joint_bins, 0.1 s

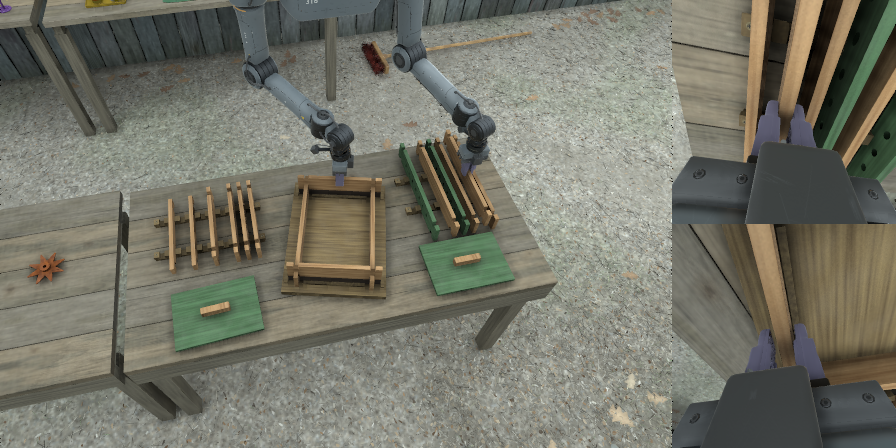R joints -4 3 -36 88 -1 -83 -37, 325 -37 107, 0 0 -100, 96 -27 0, 24. L joints -1 1 28 82 -4 -81 -24, 377 426 99, 0 0 -100, -1 -100 0, 14. Torso joints 610. Base. Camera 1382 -291 1390, -56 13 -82, 22 98 0

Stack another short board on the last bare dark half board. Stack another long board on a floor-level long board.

127 128 128 132 128 125 128 64 128 127 128 132 128 125 128 0 128 128 128 128
